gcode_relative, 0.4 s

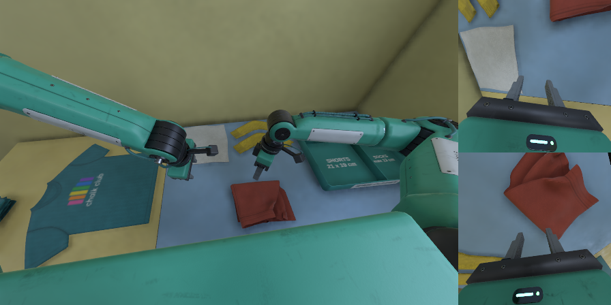R 409 -163 87, -11 18 -98, -81 55 19, 48. L 420 77 142, 27 -7 -96, -93 25 -28, 47. Base. Head -8 52. Camera 129 -11 586, 61 -8 -79, -14 -99 0

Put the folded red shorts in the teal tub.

T1 G91 G1 X-7.4 Y5.7 Z-8.4 A-4.1 B-1.2 C13.6 S51.6
T2 G91 G1 X20.8 Y21.3 Z4.5 A2.1 B6.3 C-1.6 S47.2
